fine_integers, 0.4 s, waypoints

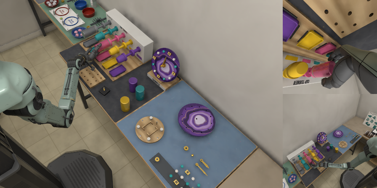R 628 449 114, 95 26 16, 0 50 -86, 70, tips 20 11 149, 31 100 150, 8 101 150, -13 48 79. Base. Camera 131 -614 1210, 36 44 -82, 78 -63 1
62815,44869,11403,-8948,11379,-6574,6994,1954,1144,14861,3077,10019,15004,836,10076,14974,-1329,4813,7929,0,0,0

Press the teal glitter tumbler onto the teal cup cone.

58616,43521,11422,-8944,11380,-6575,6906,1965,1137,14864,3022,10023,14982,859,10026,14971,-1332,4808,7977,-5,0,-1
